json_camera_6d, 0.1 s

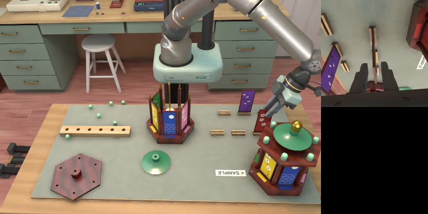R 378 14 980, -39 67 63, -4 68 -74, 23. Camera 820, -4 -74 -67
{"arm": {"position": [0.378, 0.014, 0.980], "rotation": [0.922, 0.308, 0.234, -0.038, 0.676, -0.736], "gripper": 0.023}}

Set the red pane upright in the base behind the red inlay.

{"arm": {"position": [0.378, 0.014, 0.980], "rotation": [0.922, 0.308, 0.234, -0.038, 0.676, -0.736], "gripper": 0.000}}
